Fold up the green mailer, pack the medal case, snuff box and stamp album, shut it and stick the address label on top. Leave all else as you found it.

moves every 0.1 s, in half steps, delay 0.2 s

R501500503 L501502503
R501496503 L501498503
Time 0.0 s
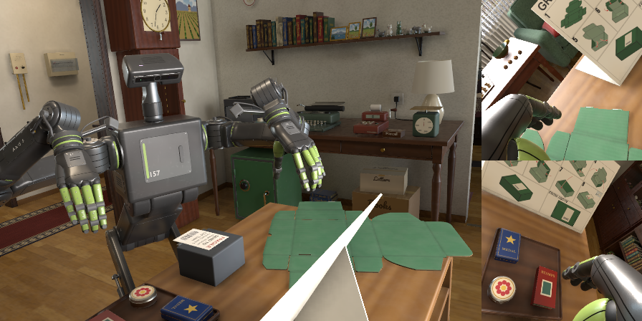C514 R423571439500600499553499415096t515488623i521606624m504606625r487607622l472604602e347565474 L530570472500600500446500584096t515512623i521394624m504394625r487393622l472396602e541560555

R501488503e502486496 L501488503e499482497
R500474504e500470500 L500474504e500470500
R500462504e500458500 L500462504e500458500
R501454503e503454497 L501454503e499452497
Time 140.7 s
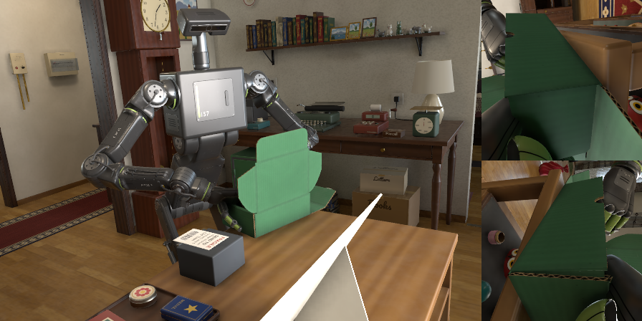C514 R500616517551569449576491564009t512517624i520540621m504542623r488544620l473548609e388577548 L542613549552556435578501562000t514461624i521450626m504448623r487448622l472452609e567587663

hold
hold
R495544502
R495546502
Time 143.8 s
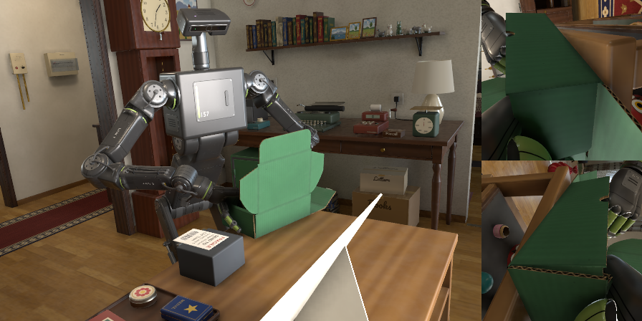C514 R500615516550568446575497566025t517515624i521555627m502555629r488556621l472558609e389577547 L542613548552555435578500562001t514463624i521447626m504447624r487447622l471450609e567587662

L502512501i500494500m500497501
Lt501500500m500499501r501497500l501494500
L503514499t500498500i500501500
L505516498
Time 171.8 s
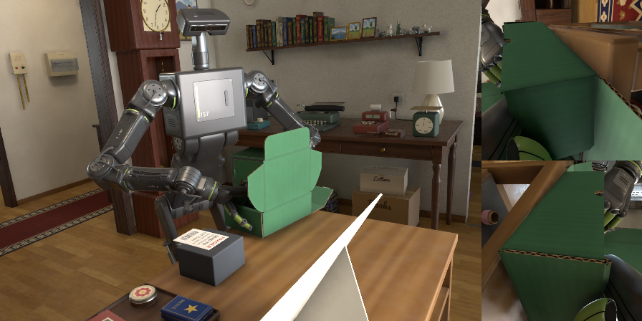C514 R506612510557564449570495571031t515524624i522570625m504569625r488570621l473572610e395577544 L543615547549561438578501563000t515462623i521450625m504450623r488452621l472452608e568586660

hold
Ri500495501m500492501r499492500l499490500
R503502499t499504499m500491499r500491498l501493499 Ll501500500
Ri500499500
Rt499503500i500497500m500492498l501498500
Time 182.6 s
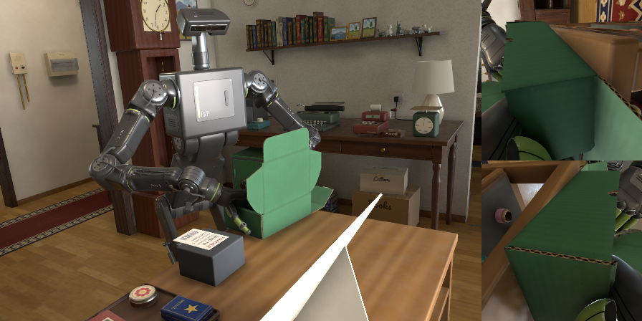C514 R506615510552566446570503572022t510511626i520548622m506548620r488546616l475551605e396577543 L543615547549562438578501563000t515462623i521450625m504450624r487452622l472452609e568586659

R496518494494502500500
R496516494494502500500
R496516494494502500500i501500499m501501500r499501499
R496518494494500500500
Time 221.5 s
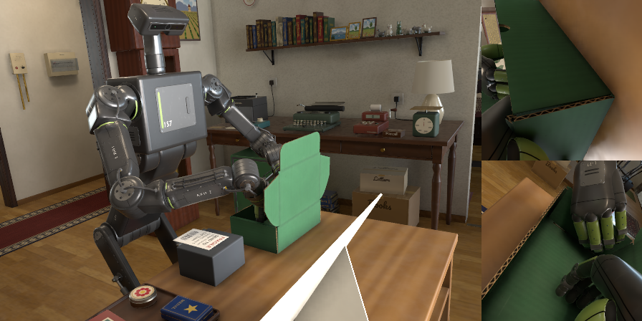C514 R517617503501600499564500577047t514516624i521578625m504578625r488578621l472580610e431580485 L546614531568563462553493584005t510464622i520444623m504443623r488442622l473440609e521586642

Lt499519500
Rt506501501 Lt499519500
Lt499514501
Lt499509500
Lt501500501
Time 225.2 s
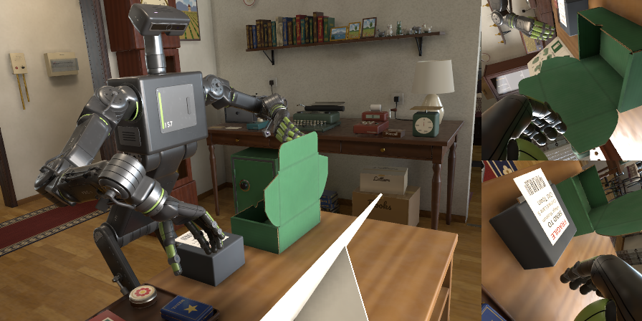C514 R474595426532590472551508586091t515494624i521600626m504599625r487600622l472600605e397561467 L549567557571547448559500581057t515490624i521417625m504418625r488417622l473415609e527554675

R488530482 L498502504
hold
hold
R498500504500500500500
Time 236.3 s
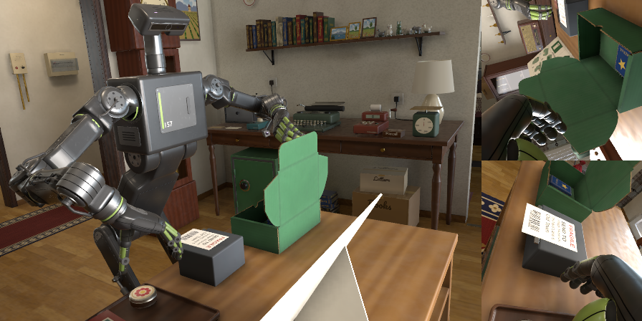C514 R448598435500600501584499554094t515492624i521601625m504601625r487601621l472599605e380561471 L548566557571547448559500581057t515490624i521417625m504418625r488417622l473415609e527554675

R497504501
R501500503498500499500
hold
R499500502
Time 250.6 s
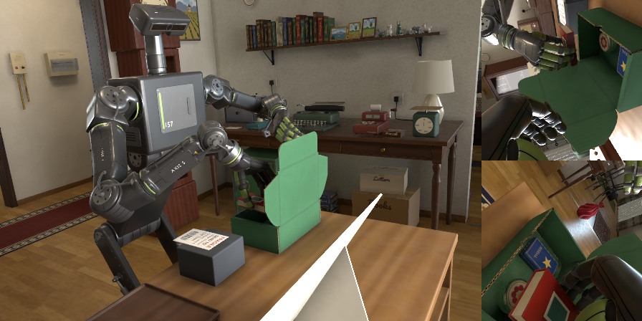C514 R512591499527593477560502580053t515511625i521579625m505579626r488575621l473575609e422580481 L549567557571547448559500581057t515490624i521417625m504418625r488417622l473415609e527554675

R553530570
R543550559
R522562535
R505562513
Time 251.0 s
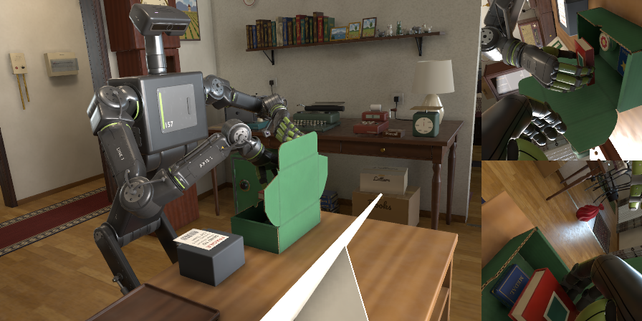C514 R526594516527593477560503580053t516511625i521579625m505579626r488575621l473575609e436582489 L549567557571547448559500581057t515490624i521417625m504418625r488417622l473415609e527554675

R497558501t500516498i500491499m499494498
R496552498
R496532498
hold
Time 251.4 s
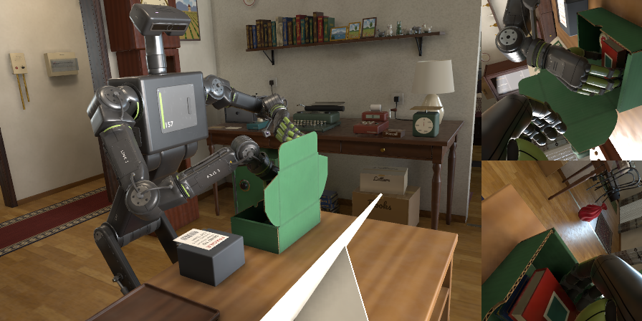C514 R530607521527593477560502580053t516511625i521579625m504579626r488575621l473575609e435586494 L549567557571547448559500581057t515490624i521417625m504418625r488417622l473415609e527554675

Rt500519498i499490499r500501501
R497506497501500503500
hold
hold
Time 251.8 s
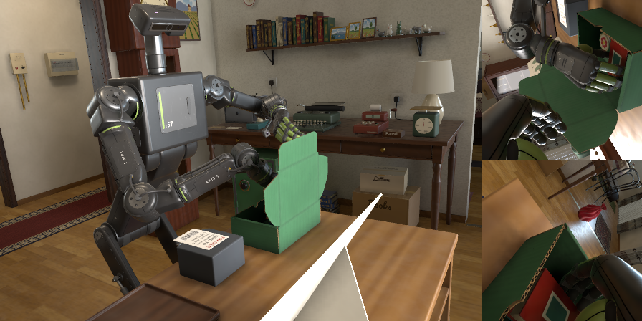C514 R530610521529593477560502580053t516511624i521579626m504579625r487574621l473575609e434587495 L549567557571547448559500581057t515490624i521417625m504418625r488417622l473415609e527554675

Rt500513499i500492499m501495499 Lt500494500i500506500m500505501r500506500l500506500
R495506496t500504500i500497500m500498500r500500501 Lt500496500i500502500m500500501
Rt500499500i500501500m500501500r500501500l500501500 Lt501484498i500508499m500504499r500506500l500506500
R495506496t500497500i500503500m500503500r500504500l500504500 Lt500496500i500505500m500505500r500505500l500506500
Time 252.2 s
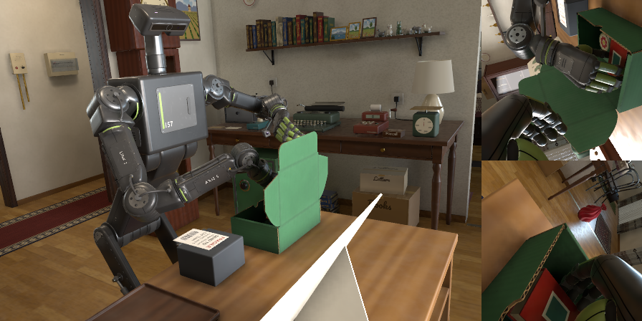C514 R530610521528593477560501580053t516511625i521579626m504579625r487574621l473575609e434587495 L549567557571547448559500581052t515487624i521420625m504420625r488420622l473418609e527554675

R494504493t500495500i500505500m500505500r500506500l500506500 Lt500497500i500505500r500504500
R494502493501500503500t500491500i500512500m500511500r501511501l500517499 Lt500501501m500504501
R496492494505500509500t499494500i500509500m500509500r501514501l500514499 Lt500494499i500504499m500501499
R498482495513500516500t499498500i500505500m500505500r500516500 L495498496t501480495i500510498m500505498
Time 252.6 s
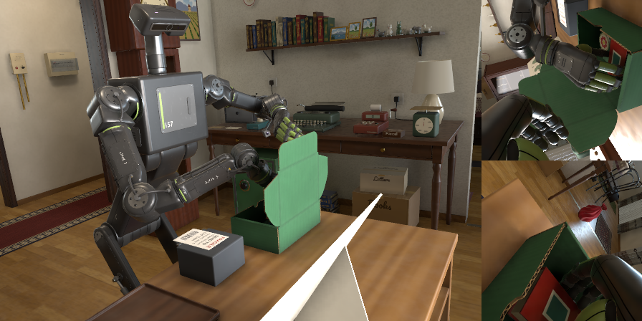C514 R529610520528593477560502580063t516506625i521584626m504584626r487578620l473580609e434587494 L549567557571547448559500581040t515480624i521426625m504425625r488426622l473425609e527554675

R502470496519500523500r500507500 L487478479499500497500t500495499i500502500m500502499
R502464496522500526500i500499500r500501500 L479458457497498492500t500507502i500497501m500501501
R500454494522500526500 L477446436494496489500t499512503
R496448490522500526500 L474440422492498488500
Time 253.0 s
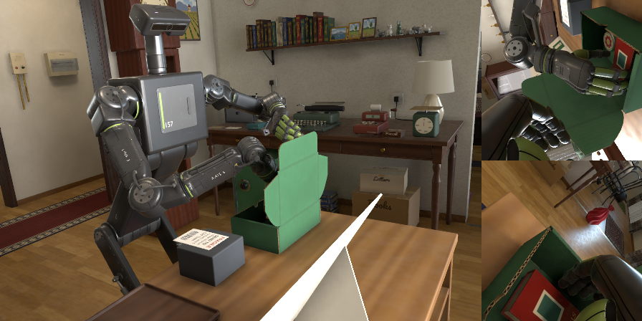C514 R529606520515598487560501580074t515502625i521591626m504591626r488594621l473593608e438584493 L547563554572546448559500581024t516469622i521432624m504428624r488427622l473425609e528556672

R471442477515500517500e509462469 L478440413490500487500
R444444463e471474451 L482446408490500487500
R427456448497500497500 L484454404488504486500
R421466439492498488500 L489464402486510486500
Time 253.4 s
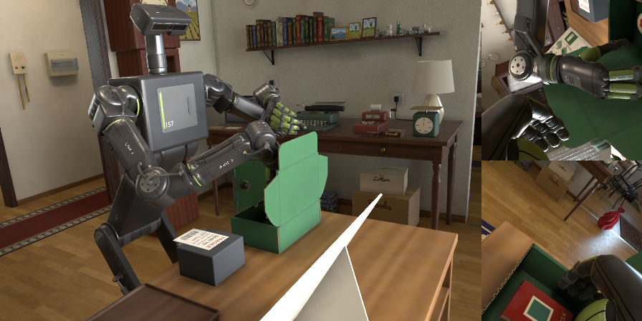C514 R525594516500600500560500580073t515502625i521591626m504591626r488592621l473593608e445576490 L543550537576536446558500582036t515479625i521428625m504428625r488427622l473425609e536568648

R427474435486496481500 L506478403487510484500
R435480434482494475500 L524496406489508485500
R446484438481492473500 L531516422491504490500
R454488444479492472500 L528528442494502493500
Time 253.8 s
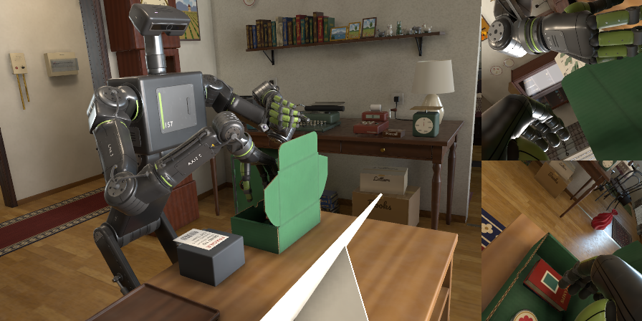C514 R509587502511599492558500581073t515502625i521591626m504591626r488592621l473593608e430575480 L543543514576523440562500579036t515479625i521428625m504428625r488427622l473425609e538570625

R463490448480494470500 L518522473
R468492452480494470500 L507510494
R478492458482492471500 L500502504498500499500
R487494464482492471500 L500502504
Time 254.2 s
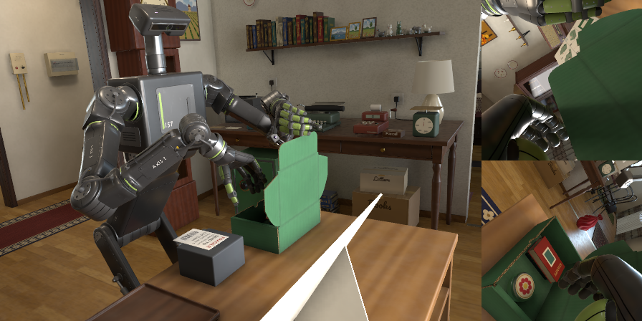C514 R501583489534592479554499584073t515502625i521591626m504591626r488592621l473593608e411575475 L548546504577518438563500578036t515479625i521428625m504428625r488427622l473425609e536571617

R493496469482494471500
R497498471483494469500
R498498473483492469500
R502500475483490469500
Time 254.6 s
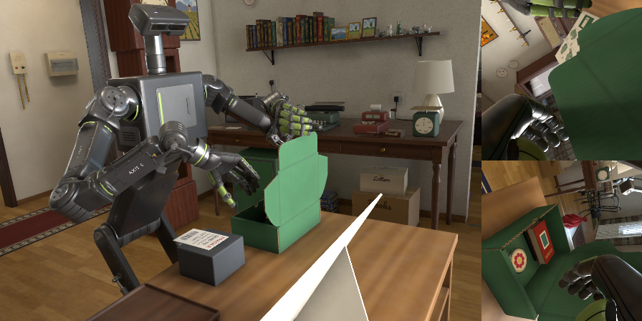C514 R499581481554578470549500587073t515502625i521591626m504591626r488592621l473593608e398575475 L548546504577517438563500578036t515479625i521428625m504428625r488427622l473425609e536572617

R506502474485490468500
R511504474485490468500
R516508472485490468500
R520512474487488469500
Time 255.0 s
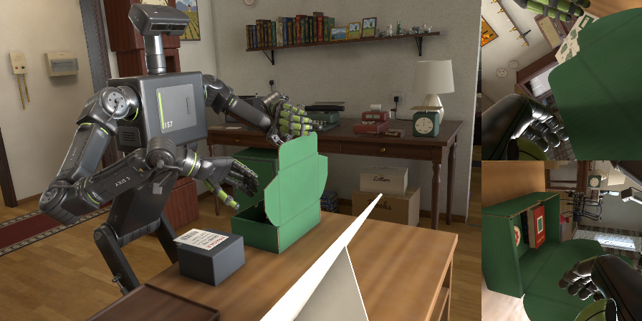C514 R501580474573559466542499591073t515502625i521591626m504591626r488592621l473593608e390578479 L548546504577517438563500578036t515479625i521428625m504428625r488427622l473425609e536572617

R521514476488488471500
R520512478488490476500
R513508490493494486500
hold
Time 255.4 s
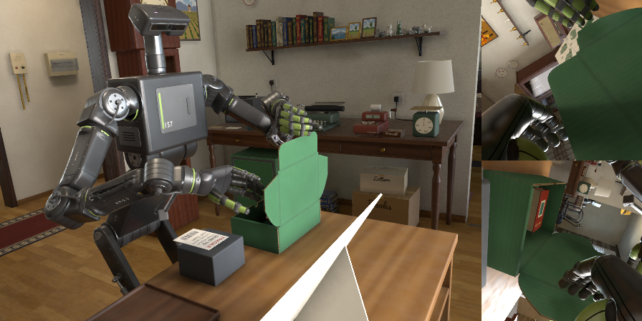C514 R505582468587538469534499594073t515502625i521591626m504591626r488592621l473593608e390583484 L548546504577517438563500578036t515479625i521428625m504428625r488427622l473425609e536572617

hold
hold
R499502502
hold
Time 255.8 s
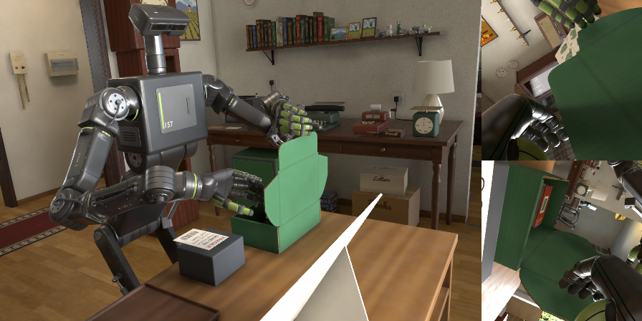C514 R507582468589534470532500595073t515502625i521591626m504591626r488592621l473593608e391585485 L548546504577517438563500578036t515479625i521428625m504428625r488427622l473425609e536572617

Rt500510500i500490500m500488500r500487500l500489501 L497510503
L492522508
Rt500510500i500491500m500488500r500488500l500488500 L483526515
Rt500509500i500490500l500496500 L476522522
Rt500509500i500495500m500494500r500495500l500495500 L473524523
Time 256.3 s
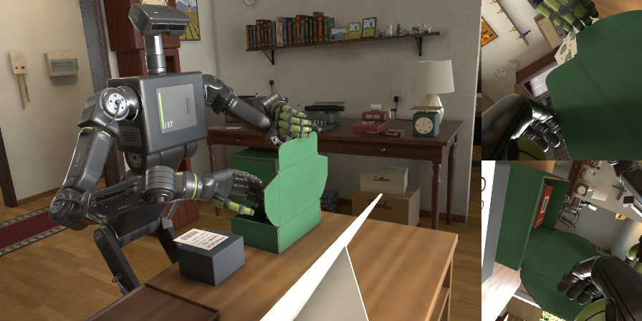C514 R507582467589534470532500595057t515510625i521583626m504582626r488582621l473583609e391585485 L547548504576517438563500578036t515479625i520428625m504428625r488427622l473425609e535573618

Rt500503500i500494500r500496500 L473528523i503499501
Rt500503500 L474534522
Rt500504499i500495499m500498499 L476540520i504500500
Rt500502500i500500499m500499500 L480548518i505500500
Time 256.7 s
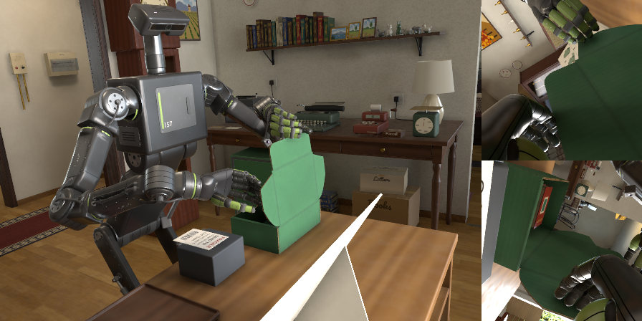C514 R506582468589534470532500595040t515519625i521575626m504574626r488575621l473576609e391585485 L541549509576516437563502577036t515479625i518428625m504428625r488427622l473425609e533577622

Rr499498500 L486556514t501500500i505500500
L488558512506500500500e476524520
L486556514508500506500i503500500
L489556511513498510500i502500500
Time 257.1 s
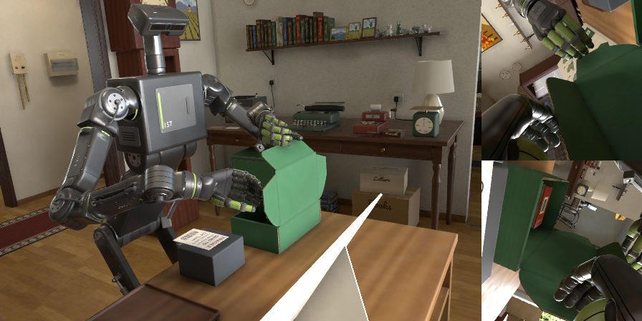C514 R506582468589534469532500595036t515521625i521572625m504572626r488573621l473576609e391585485 L536556513576517437563502577037t515479625i521427625m504428625r488427622l473425609e529581626

L497556507514498512500i501500500
Rr501501500 L501546524517502516500
L503520560520508519500i501500500
L514502586518510518500i500501500
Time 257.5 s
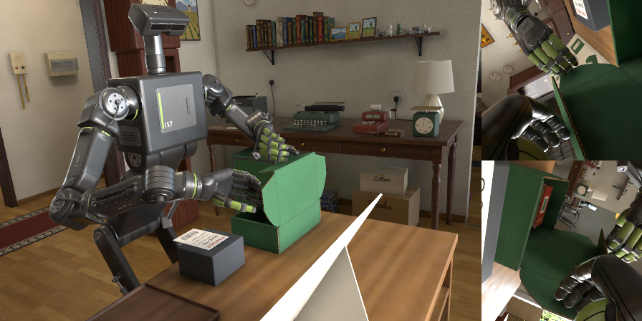C514 R507582468589534469532500595037t515521625i521573625m504572626r487573621l473576609e391585485 L534566514574527439563501577037t515479625i522427625m504428625r488427622l473425609e526584629

L532504594514512514500
L547518589511514509500
L560534575508516506500i499501500
L566546556503514503500i499500500e501430581
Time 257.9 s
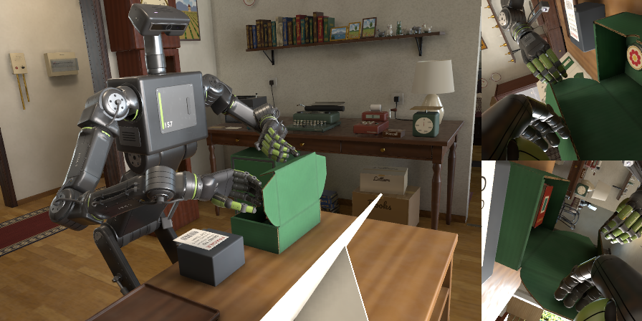C514 R507582467589534470532500595037t515521625i521573625m504572626r488573621l473576609e391585485 L536569529566543438569500573037t515479625i522427625m504428625r488427622l473425609e533573646

L568542535496514498500e500450548
L562536522493514495500e499474523
L560530506489512491500e497504503
L554528490484512487500
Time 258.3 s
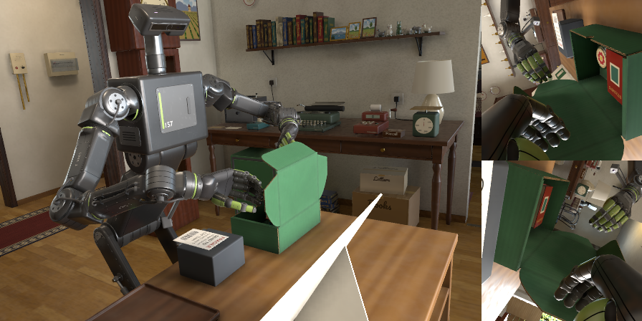C514 R507582468589534469532500595037t515521625i521573625m504572626r488573621l473576609e391585485 L550577542557545431577500564036t515479625i521428625m504428625r488427622l473425609e534558663

L536518487487508490500
L513508495493504495500
hold
hold
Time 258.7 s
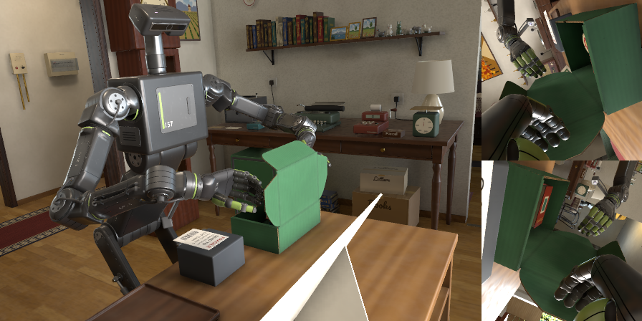C514 R507582468589534469532500595037t515521625i521573625m504572626r488573621l473576609e391585485 L561583540554535423582501558036t515479625i521428625m504428625r488427622l473425609e532563661

hold
hold
R522504498500488500500 L508504475501512498500
R545506501500478500500 L512506451501522498500
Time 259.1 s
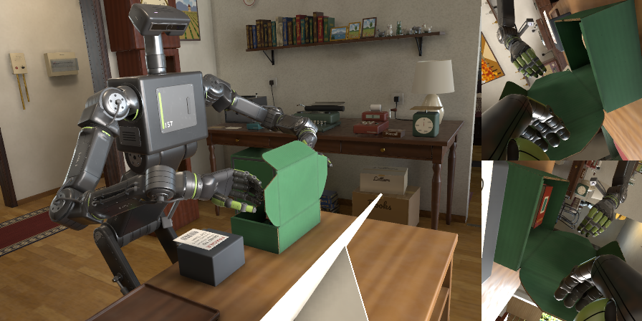C514 R507582468589534469532500595037t515521625i521573625m504572626r488573621l473576609e391585485 L561582540554534423582501557036t515479625i521428625m504428625r488427622l473425609e532564661

R549504518500484500500 L495504444500516500500
R537504535500498500500 L475504455502502501500
R521502543500514500500m500501500 L463502469502486501500
R511500546500524500500 L459500479500476500500
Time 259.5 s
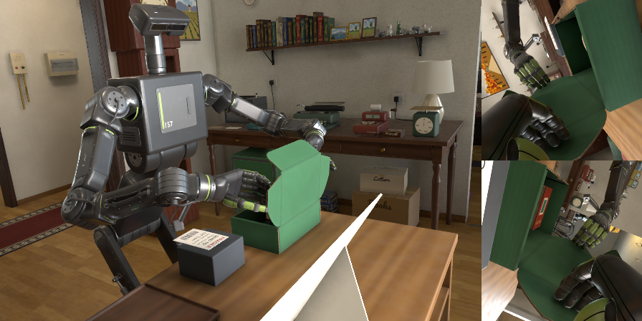C514 R515583469592534479522500597037t515521625i521573625m504572626r488573621l473576609e401584484 L562583532545534418588500548036t515479625i521428625m504428625r488427622l473425609e534568651

R506500537500526500500t500504499 L464500483498474499500
R507502531501522498500t500509499 L468500482496478498500t500494499i500501500r500504500l500503500
R508504527499522497500t499513499 L471500481496480498500t500484498i500505499m500503499r500507500l500506500
R510506528497526497500t501513499 L473504482496476498500t502473495i499511498m500506498
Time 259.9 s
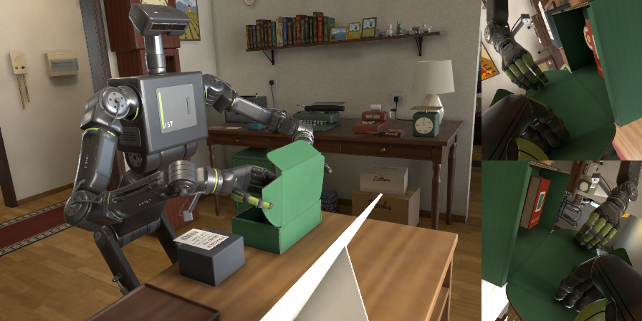C514 R518583476587534466536501593047t515511625i521573625m504573626r488573621l473576609e399587487 L556583527557534426579499561046t515489625i521428625m504428625r488427622l473425609e536566650

R509506530499532493500t502511499e513546566 L475504483495468496500t504465491i499515496m500508498
R507504529497534492500t501509499e523554585 L478502486493464495500t500503501i500494501m500497501r500494500l500495500
R503502525496532494500e528548588 L479500489493466495500t499512503
R500502515497522497500 L485500494495476496500t498518503
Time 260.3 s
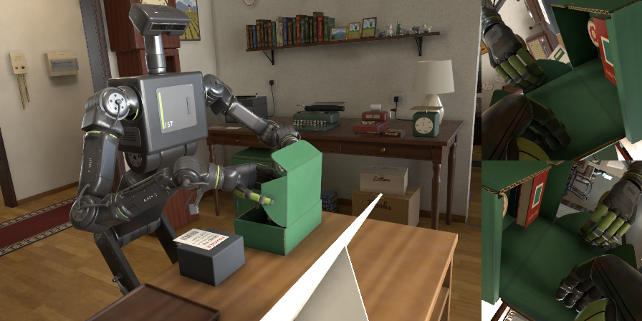C514 R520583481580531449554500584036t515522624i521573625m504573626r488573621l473576609e400594496 L551583523571531436567499574017t516468622i520439623m504433624r488433622l473431609e526581645

R500500506499510497500t500505499 Lt499510501
Lt499505501
R498502504500502500500t500503500 L499502502500498500500t499501501
Rt500502500 Lt499498500
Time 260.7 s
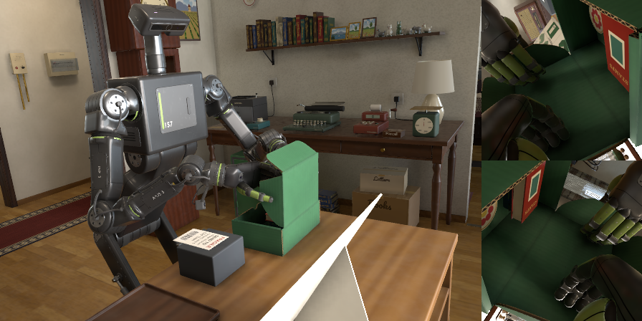C514 R520583484572528436566500575034t515524624i521573625m504573626r488573621l473576609e404600508 L549583522581527448554500584041t515484625i521428625m504428625r488427622l473425609e513593637

Rt500502500 Lt500495500
Rm500498500r500499500l500499500 Lt500497499i500501500m500501500r500502500l500501500
R497502501498498499500t500501500i500496501m500494500r500495500l500495500 L496502500501498498500t501497499i500505500m500505500r500506500l500505500
R496502498497496497500t499500500 L489502500499494497500
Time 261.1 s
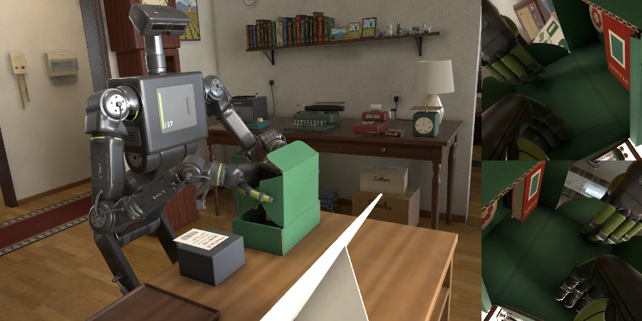C514 R520583484571528435567500574035t515523624i521573625m504573626r488573621l473576609e404601509 L549583522581527449553500585042t514485625i521428625m504428625r488427622l473425609e513593637

R494502498497494497500t499500500i500495500m500494500r500495500l500495500 L485502500497492497500i500505500m500505500r500506500l500505500
R494502498497496497500t500501500i500493500m500494500r500495500l500495500 L485500500498492495500i500505500m500505500r500506500l500505500
R496502498497498497500t500501500i500493500m500494500r500496500l500495500 L487500501498492495500i500505500m500505500r500506500l500505500
R498502499497498497500i500494500m500494500r500495500l500495500 L488502502498492495500i500505500m500505500r500506500l500504500
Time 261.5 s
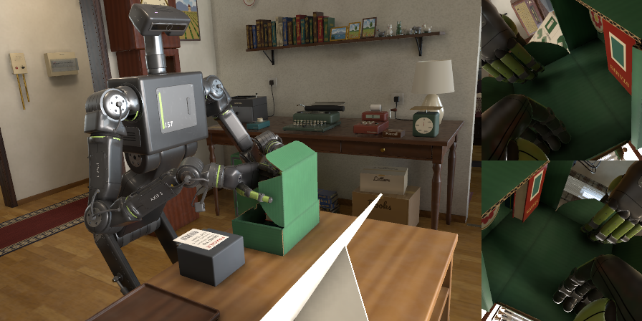C514 R520583484574525437565500576030t515522625i521568626m504566626r488568621l473570609e402600507 L547584522584525452550500587035t515483624i521433625m504434625r488434622l473431609e509596636

R497502503495500496500i500493500m500494500r500495500l500495500 L488502502498494495500i500505500m500505500r500506500l500504500
R498502506495502496500i500493500m500494500r500495500l500495500 L489502500496496494500i500505500m500505500r500506500l500504500
R497502507496502494500i500493500m500494500r500495500l500495500 L489502500496496494500i500506500m500505500r500506499l500504500
R496502509498504495500i500493500m500494500r500495500l500495500 L491502501498496495500i500506500m500505500r500506499l500504500
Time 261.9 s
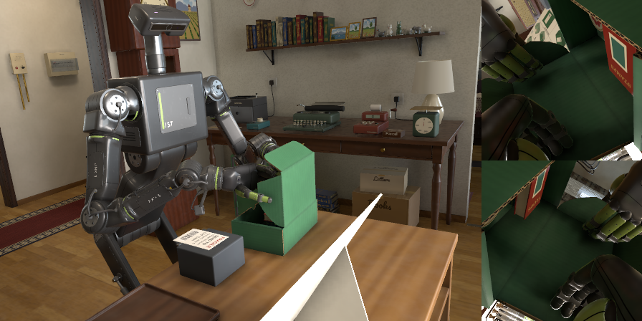C514 R519583484575522437564501577021t515522625i521559626m504558626r488561621l473563609e400599506 L545583523587521455546500589028t515483624i521440626m504440625r488442622l473437609e503599634

R496502509497504497500t500506499i500497499m500499499r500491500l500491500 L491502501499496497500i500506500m500505500l500504500
R497500507t501511498i500496498m500500499 L495502502499498497500i500506500m500505500l500504500
R498500506498502499500t501517496i500495497m500499498 L497502501t500492500i500502499m500500499r500503500l500507500
Rt501518495i500495497m501497498 Lt500486499i500503498m500500499
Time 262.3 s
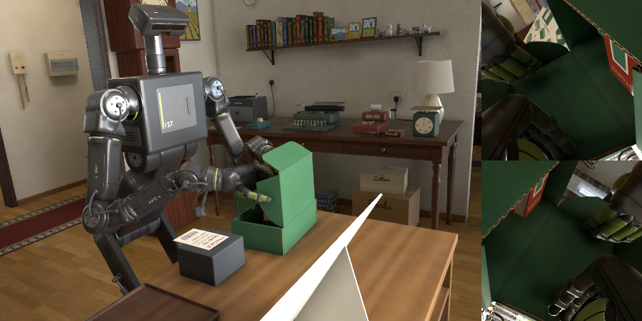C514 R519583485574518435566500575013t515524624i521552625m504553625r488553622l472555609e400601510 L543583522589518457544500590022t515483624i521447626m504446626r488448621l473442609e499601633

Rt501517496i500495498m501495499r500498500l500498500 Lt501481497i499505497m500501498l500504500
Ri500495499r500497500l500497500 Lt501481495i499505497
Lt502480495i499506498m500506499r500502500l500502500
Rt501512496i499491497m500496499 Li500505499l500503500
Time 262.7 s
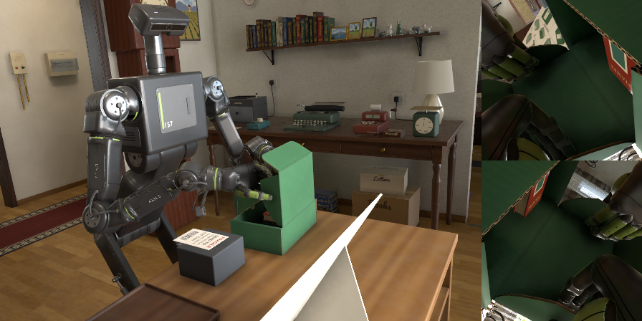C514 R519583485573517434567501575000t516535623i521549624m505549624r488549622l473551609e400601511 L544584523589517457543500590010t515475624i520452623m504448624r488451621l473448609e498601633

Rt501514496 Li500505499
Lt501487497i500507498m500503499
Lt501486497m500503500
Rt501515495 Li499507497m500503500
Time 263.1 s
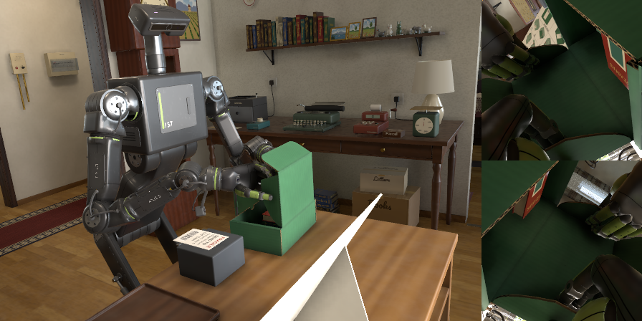C514 R519583485573517434567500575000t516534623i521547624m505548624r488548622l473549609e400601511 L544583523589517457543500590000t515469623i520455623m504453623r488453621l473451609e498601633

Lt501484496i499507497m500503500
R498504504500498500500 L489502500500496500500e475508487
R495506507500496500500 L477504499500490500500
R486512512502496501500 L469510502499490502500
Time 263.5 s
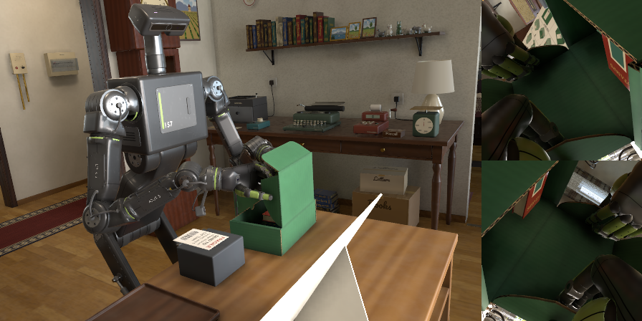C514 R519583485573517434567500575000t516534624i521547624m505548624r488548622l473549609e400601511 L543583523589517458543500590000t515469624i521456624m504455624r488453621l473451609e498601633

R479518515 L468518508t502483494
R473526519 L468526515
R472536521 L467534517
R474542520i498491496m500499500 L469540513
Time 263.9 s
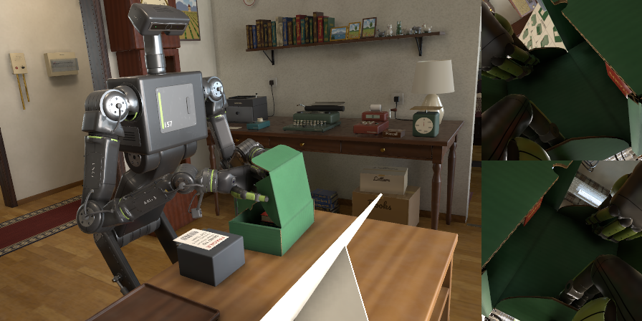C514 R515585487575517436565500576000t515534624i521547624m505547624r488547622l473549609e396600510 L538585524591517463538500593000t514470624i521456623m504456624r488453621l473451609e488604631

R478544517 L474544511
R486538512 L482536506t505482495i498507497r499497502l499499500
L493522501t507482495l496497501
R500514504t505515495i501490496l498501500 L499514497501500503500
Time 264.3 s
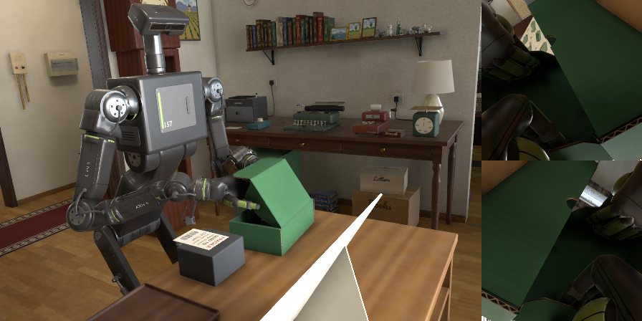C514 R510592491575517436565500576000t514534623i519548625m505547624r488547622l473549609e388600513 L532592528591516462538500592000t512470624i521456623m504456624r488454620l475453608e480605636

Ll494497502
hold
Rt505516495l497501501 Lt507482494l493497502
hold
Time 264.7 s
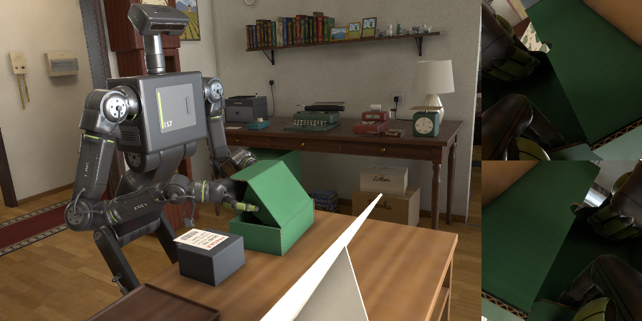C514 R509592491575517436565500576000t514533624i520548625m505547624r488547622l473549609e386600514 L532593528591516462538500593000t513470624i520456623m504456624r488454621l475453608e478605637

Rt505515495
Rt502508498i500496498l498501500 Lt507484495l492496502
Rt499500500i500501500m500501500l500501500 Ll491496502
Rt500498500i500503500m500503500r500503500l500502500 Lt507485496
Rt501497499i500505500m500505500r500505500l500505500 Lt506486496i500507497
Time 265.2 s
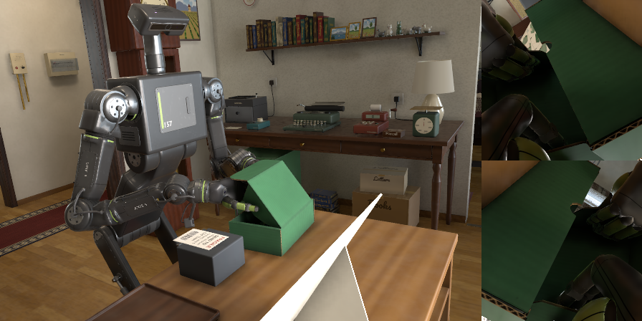C514 R509593491575517436565500576000t514532624i520548625m505546624r488547622l473549609e386600514 L532593528591516463538500593000t515469624i520456623m504456624r488454621l475453609e478605637

R500506500500500500500t502491499i500515501m500513500r500522502l499517501 Lm500500499r500501500l492497501
R501504498t502478499i500524501m500528501r500531501l499527501e502502505
Rt502475499i500525501r500524500l499523501e503502503 Li500506497
Rt502479499i500517500m500517501r500511498l500512500
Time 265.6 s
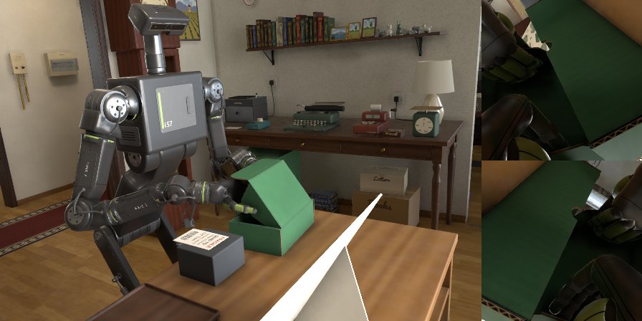C514 R509594491575517436565500576020t514523624i520558625m505556624r488562623l472561610e386600514 L532593528591516462538501593000t516470624i520456623m504456624r487452622l473451609e478605637

Rt500496500m500508500r500504499l500508499 Ll495500500
Rt500509501
Rt499512501
hold
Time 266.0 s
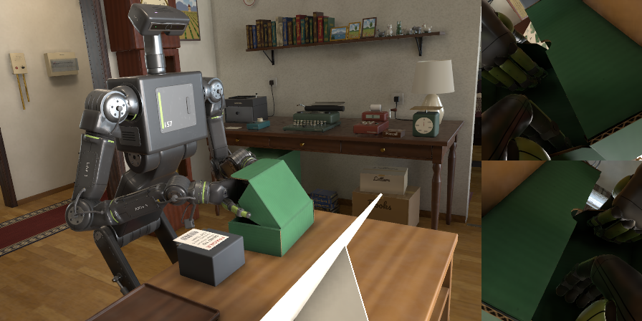C514 R510594491575517436565500576062t515502624i520579625m504579625r488580622l472581610e386600514 L532593528591516462538501592000t516469624i521456623m504455624r487453622l472450610e478605637

Rt500504500
hold
Lt504487496i498507497m500501500l497500500
R498502499
R481500505501494503500
